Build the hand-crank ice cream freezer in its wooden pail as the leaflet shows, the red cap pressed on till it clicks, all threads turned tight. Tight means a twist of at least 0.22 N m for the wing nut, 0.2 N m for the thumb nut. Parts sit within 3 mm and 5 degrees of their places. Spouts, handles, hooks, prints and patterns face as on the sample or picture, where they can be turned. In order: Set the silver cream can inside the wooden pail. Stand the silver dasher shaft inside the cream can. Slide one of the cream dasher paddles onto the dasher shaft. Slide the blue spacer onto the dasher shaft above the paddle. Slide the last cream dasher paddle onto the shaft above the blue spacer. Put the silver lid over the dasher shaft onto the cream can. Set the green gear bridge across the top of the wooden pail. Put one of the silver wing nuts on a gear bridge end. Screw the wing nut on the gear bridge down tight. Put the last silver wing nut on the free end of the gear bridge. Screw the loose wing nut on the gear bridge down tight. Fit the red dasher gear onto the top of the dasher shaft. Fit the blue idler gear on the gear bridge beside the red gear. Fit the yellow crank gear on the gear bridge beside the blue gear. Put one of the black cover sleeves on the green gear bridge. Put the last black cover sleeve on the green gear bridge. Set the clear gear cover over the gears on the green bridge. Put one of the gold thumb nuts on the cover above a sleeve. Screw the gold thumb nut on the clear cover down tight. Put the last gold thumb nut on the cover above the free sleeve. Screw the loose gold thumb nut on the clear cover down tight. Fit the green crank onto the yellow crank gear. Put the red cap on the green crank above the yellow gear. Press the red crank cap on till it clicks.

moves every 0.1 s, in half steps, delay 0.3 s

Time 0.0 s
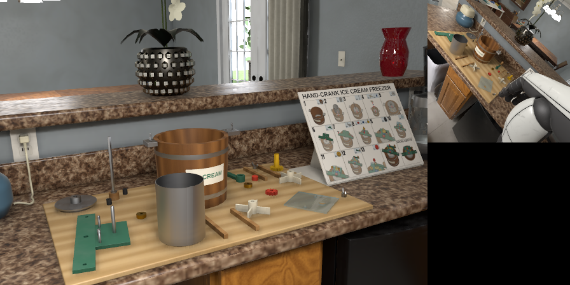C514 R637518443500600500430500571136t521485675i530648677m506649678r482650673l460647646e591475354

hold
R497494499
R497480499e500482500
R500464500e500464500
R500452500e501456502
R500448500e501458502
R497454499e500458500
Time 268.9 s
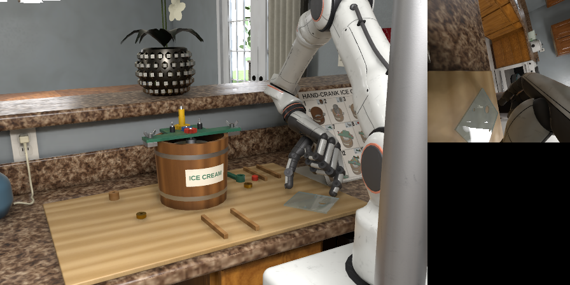C514 R562594507472585455585500448065t521508676i522625678m509562605r486557594l470555585e563484461

R506508498
R504508499
R502510499
R501510497
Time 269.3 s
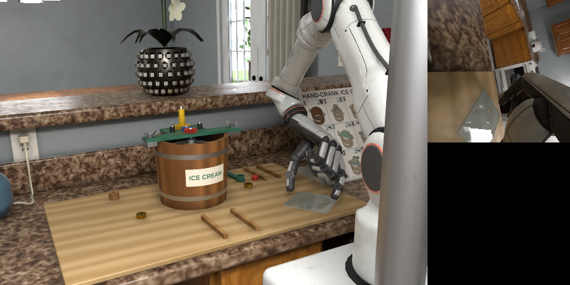C514 R564596507472585455585500448065t521508676i522625678m509562605r486557594l470555585e563485462

R501510497
R501510497
R502510499
R500508500
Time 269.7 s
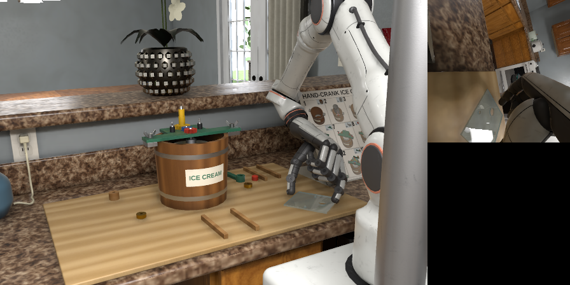C514 R564598507472585455585500448065t521508676i522625678m509562605r486557594l470555585e563486463

R499508498
R501510497
R501498497
Rt502500501
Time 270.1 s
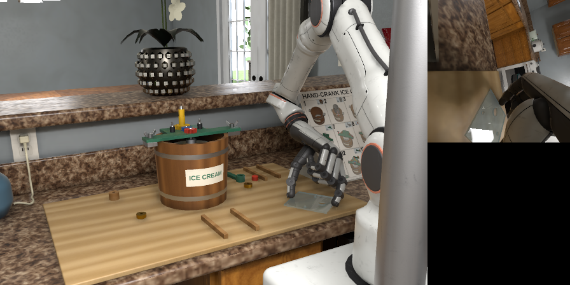C514 R564600507472585455585500448065t520508676i521625678m509562605r486557594l470555585e563487463

Rt503500501
hold
hold
Rt503500500
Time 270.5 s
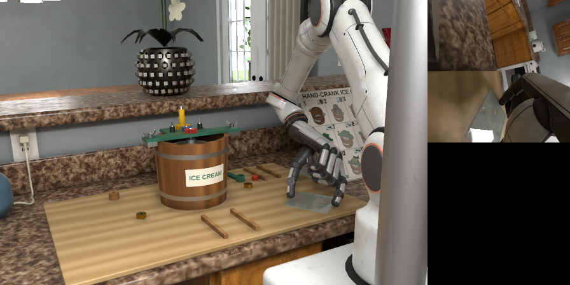C514 R564600507472585455585500448065t520507677i521625678m509562605r486557594l470555585e563487463

Rt501503500i500499500
hold
R501500497500500500500t501504500
Rt501504500
hold
Rt501504500
Rt501504500
Rt501504500
Rt501504500
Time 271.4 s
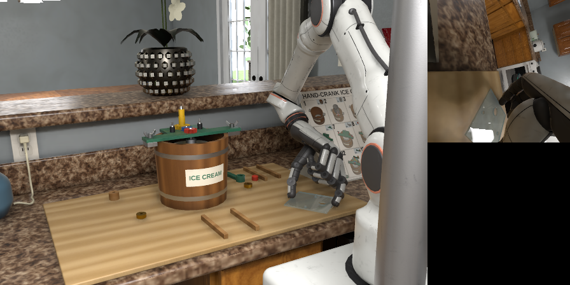C514 R564600507472585455585500448060t520512677i521626678m509562605r486557594l470555585e564487463

Rt501504500
Rt501504500
Rt501505500
hold
Rt501505500
hold
Rt501504500
Rt501504500
Rt501499500
Rt502510500i501488501m500500498r500500498l500501499
Rt502522498i502476500m500499495r500500496l501501496
Rt503532496i503467498r500500496
Rm500500495r500500496l501501496
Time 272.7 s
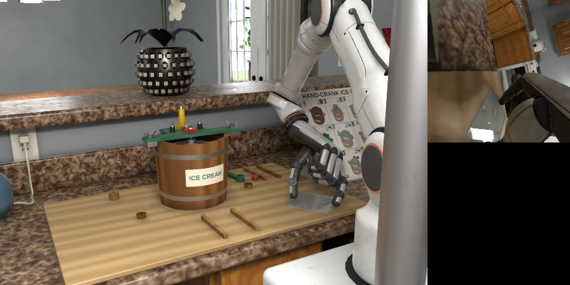C514 R564600507472585455585500448055t521516677i521623678m509562604r486557593l469556584e564487463

R499500496i502472497m501500495r500500496l501501496
Rr500500496
Rm500500496r500501496l500501497
R501500497m500500496r500501496l500501497
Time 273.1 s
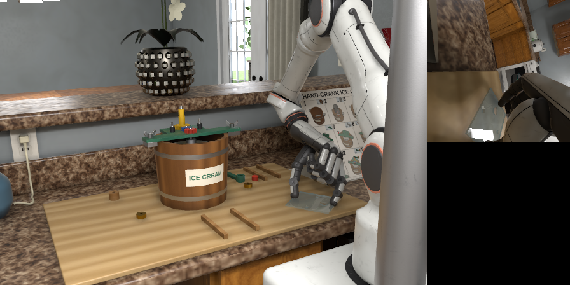C514 R564600507472585455585500448052t521518677i522621678m509562598r486557588l470557579e563487463

hold
R501496497m500501496r499501496l500501497
R499494498
R499492498
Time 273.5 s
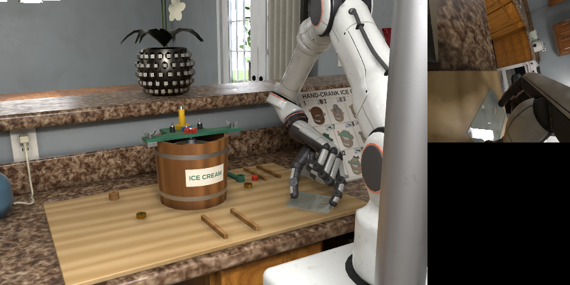C514 R564600507472585455585500448052t521518677i521621678m509561593r486558583l470558575e563487463

R501490497m500502498r500502499l500501499
R501488497
R501488497t501522495i502480495r500502499
R499486498i502483496r499502499
